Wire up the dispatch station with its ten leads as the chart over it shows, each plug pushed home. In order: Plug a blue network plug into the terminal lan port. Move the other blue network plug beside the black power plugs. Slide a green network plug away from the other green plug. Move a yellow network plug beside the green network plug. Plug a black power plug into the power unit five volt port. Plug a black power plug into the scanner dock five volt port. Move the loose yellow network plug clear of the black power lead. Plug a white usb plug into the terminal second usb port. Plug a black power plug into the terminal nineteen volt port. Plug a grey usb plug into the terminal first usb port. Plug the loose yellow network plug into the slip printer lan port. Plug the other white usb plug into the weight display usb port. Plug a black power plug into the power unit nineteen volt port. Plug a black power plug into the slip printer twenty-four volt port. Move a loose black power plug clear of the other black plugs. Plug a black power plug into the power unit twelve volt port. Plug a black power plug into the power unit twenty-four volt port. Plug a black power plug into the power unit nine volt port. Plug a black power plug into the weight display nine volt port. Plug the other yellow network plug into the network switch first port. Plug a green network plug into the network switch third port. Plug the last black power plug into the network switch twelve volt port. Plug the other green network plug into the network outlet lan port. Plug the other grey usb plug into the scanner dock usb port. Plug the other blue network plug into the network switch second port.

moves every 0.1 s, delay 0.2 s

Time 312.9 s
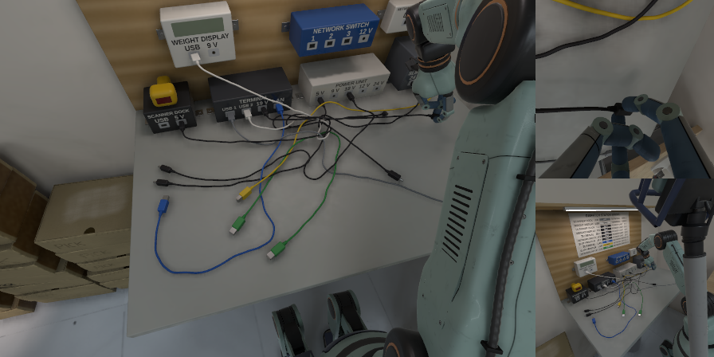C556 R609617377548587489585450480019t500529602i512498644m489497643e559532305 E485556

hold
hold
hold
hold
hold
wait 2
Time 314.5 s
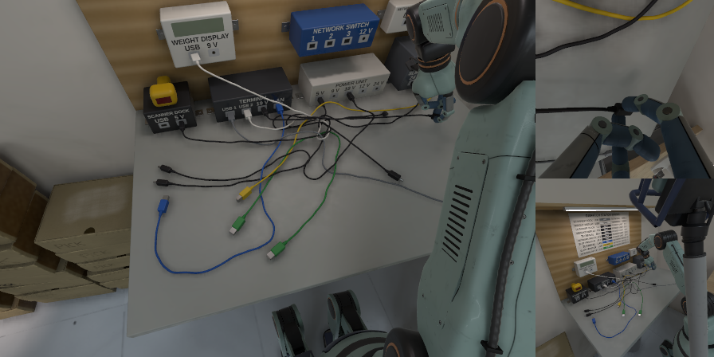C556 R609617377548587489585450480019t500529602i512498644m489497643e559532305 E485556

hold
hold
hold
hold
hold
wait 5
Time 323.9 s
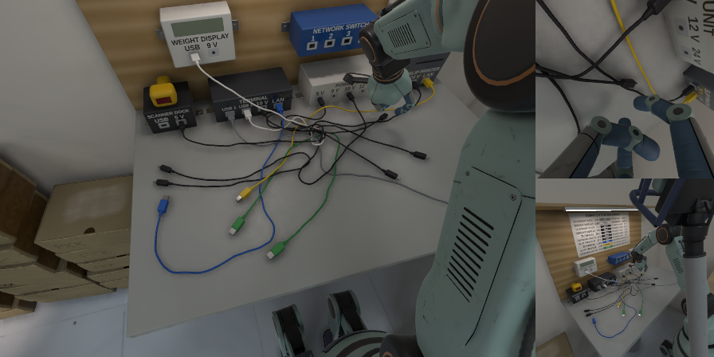C556 R579617384541587527572451549031t500529603i518511647m482510647e549520290 E485556

hold
R500500500
R500501501
R502505502497498504500
R503511504494497507500
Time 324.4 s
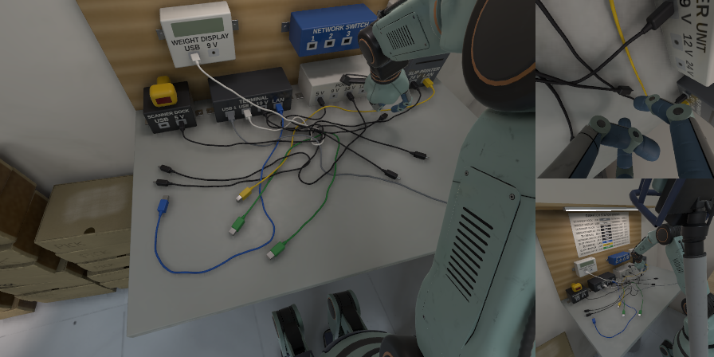C556 R577618385540587530569450552031t500529602i518511647m482510647e548521291 E485556

R504516506493496509500
R503518505494496509500
R503518503496498506500
R501516501
R500509500
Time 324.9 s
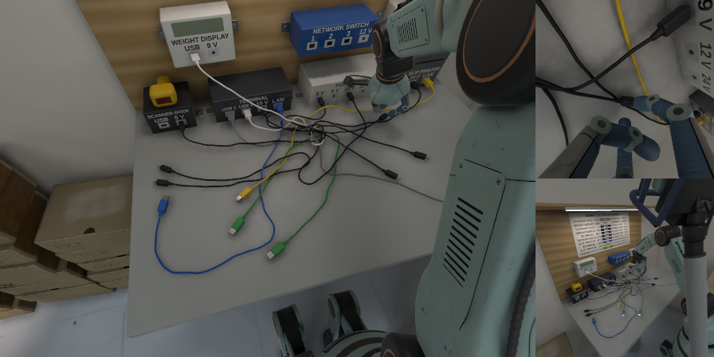C556 R579624387528593523571464560031t500529602i518511647m482510647e551524296 E485556

R500504500
hold
hold
Ri492495500m508496500
Ri484490494m517490493
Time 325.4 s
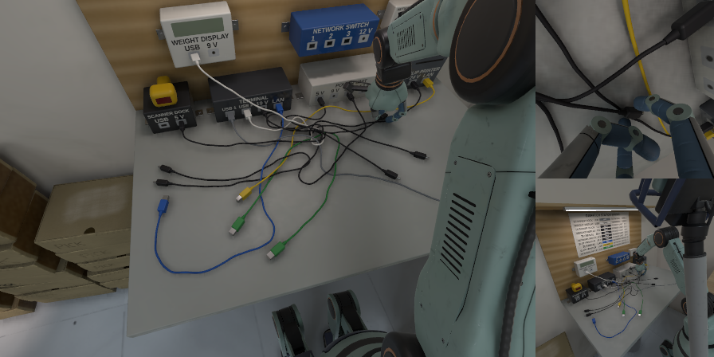C556 R579629387526594522572466560031t500529602i518511647m482510647e552526299 E485556

Ri483490493m517490492
Ri481490489m519490489
Ri479493487m522493486
Ri480495488m521495487
Ri480497489m521497488
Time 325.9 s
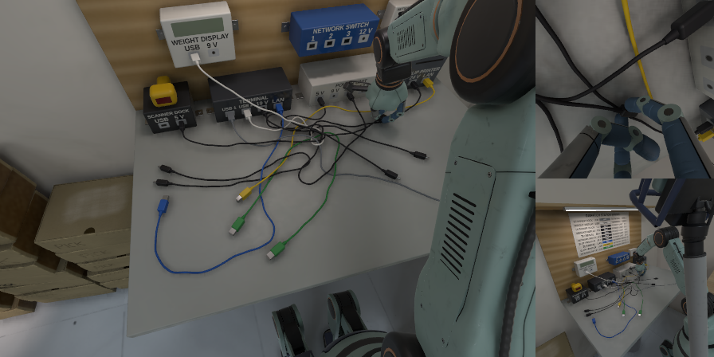C556 R579629387526594522572466560019t500529603i512501645m488501645e552526299 E485556

Ri480498489
Rt500500499
hold
hold
R501488500
R504478501501502499500
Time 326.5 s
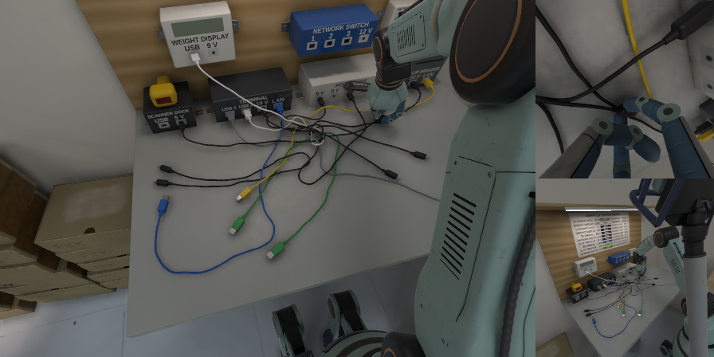C556 R579629387526594522572466560018t500529602i512500644m489500644e552526299 E485556

R514479503503510495500
R525484507505516492500
R528489511506511492500
R525490512505501493500
R512492509501488498500
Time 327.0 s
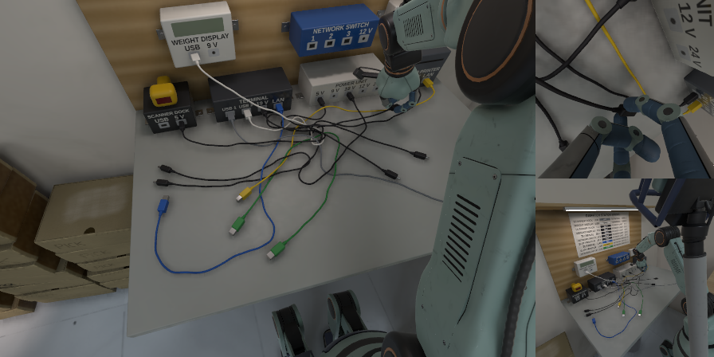C556 R587620390536590522577457547018t500529602i512500644m489500644e552525297 E485556

R499494507498478502500
R494495506497474503500
R492496506498472503500
R492497506499472503500
R492497506500472503500
